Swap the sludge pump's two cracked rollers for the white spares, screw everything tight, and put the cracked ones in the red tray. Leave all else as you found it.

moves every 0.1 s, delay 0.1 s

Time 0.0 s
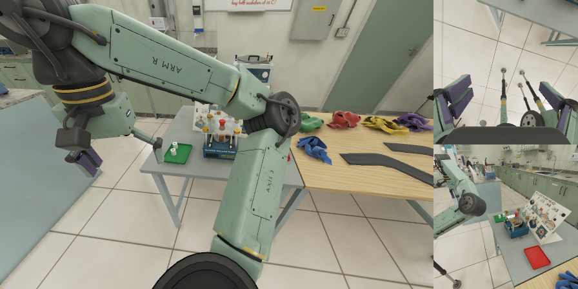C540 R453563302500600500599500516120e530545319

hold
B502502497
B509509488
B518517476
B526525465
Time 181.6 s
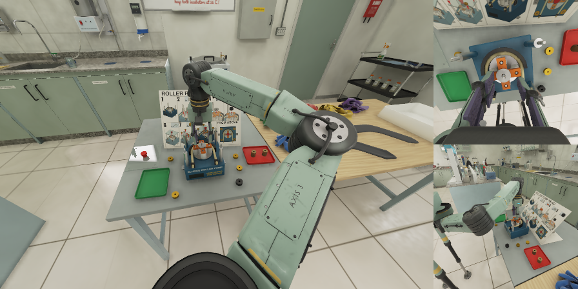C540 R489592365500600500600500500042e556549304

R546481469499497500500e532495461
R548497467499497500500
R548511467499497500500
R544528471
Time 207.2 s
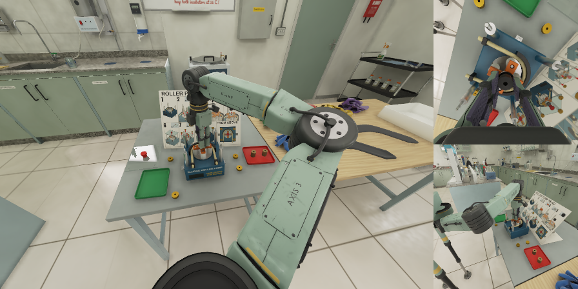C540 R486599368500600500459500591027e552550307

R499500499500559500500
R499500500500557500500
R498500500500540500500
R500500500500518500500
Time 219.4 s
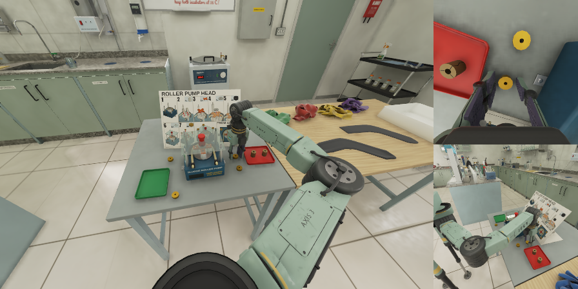C540 R525632379500600500409500458041e568578300

hold
hold
hold
hold
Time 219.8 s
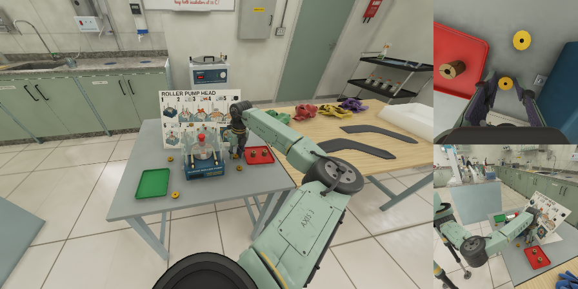C540 R525632379500600500409500458029e568578300

hold
hold
hold
R500500500500500500492
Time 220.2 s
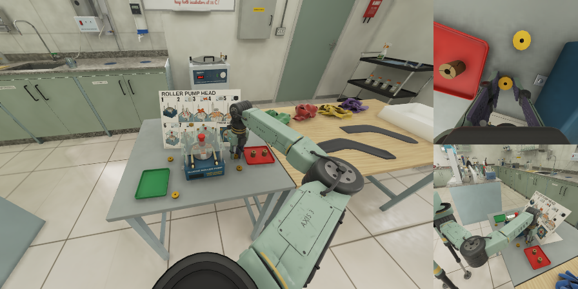C540 R525632379500600500409500458025e568578300

hold
hold
R500500500500500500504
hold
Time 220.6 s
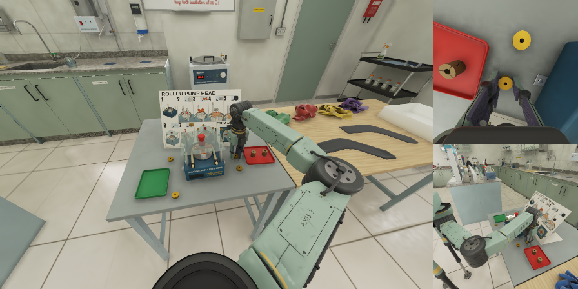C540 R525632379500600500409500458025e568578300

hold
R500488500
R500475501
R499461501
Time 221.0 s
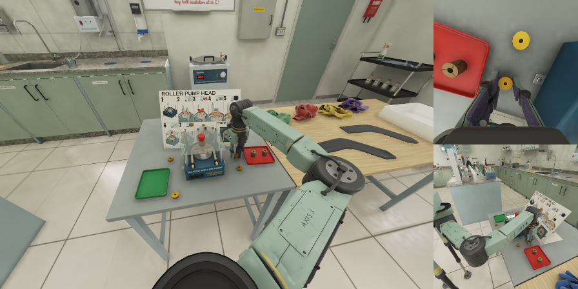C540 R525627380500600500409500458025e567575300

R497455500500497500500
R495458501500485500500
R495467501500471500500e492476502
R494473501500457500500e492479502
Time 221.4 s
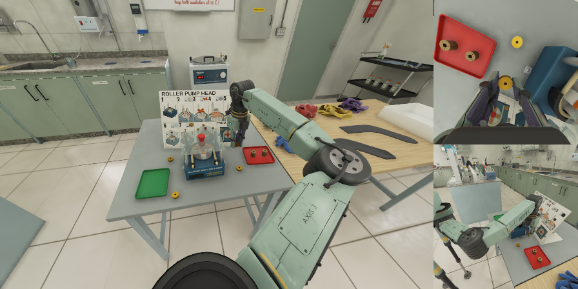C540 R523610380500600500421500439025e565565301

R492473502500448500500
R490474502500444500500e491485504
R489475502500442500500e489482505
R487476502500442500500
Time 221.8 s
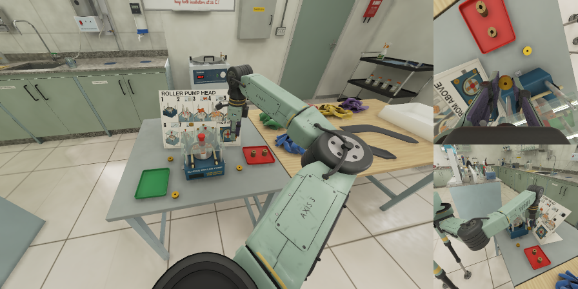C540 R520598381500600500489500401025e561558303

R485477503500442500500
R482479504500441500500
R481481504500442500500e485490510
R479483504500442500500e483486509
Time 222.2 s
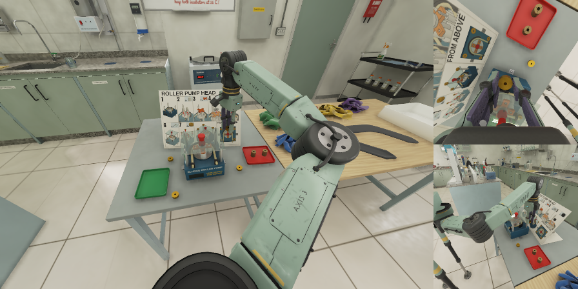C540 R512589382500600500568500427025e555556308

R477485505500442500500e483491510
R476489505500442500500
R477493505501445500500
R484502503501458500500
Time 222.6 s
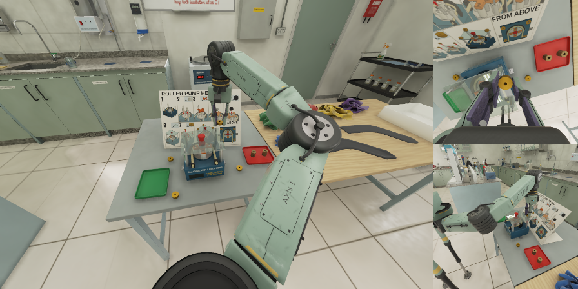C540 R502584384500600500600500503025e548554313

R493510501500475500500
R498514500500489500500
R500514500
R500513500500500500500
